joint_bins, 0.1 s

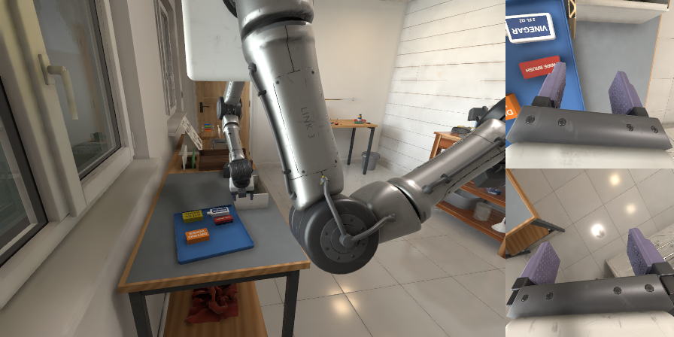R joints 11 15 -6 112 49 -96 124, 469 -176 412, 23 57 -79, 97 -23 11, 94. L joints -20 43 -69 106 -15 -88 -9, 15 300 137, 6 50 -86, 100 -1 6, 61. Torso joints 699. Base. Camera 16 -618 605, 4 94 -35, 100 -4 2

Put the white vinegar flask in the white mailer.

128 128 128 128 128 128 128 255 127 128 120 124 117 130 123 165 128 128 128 128
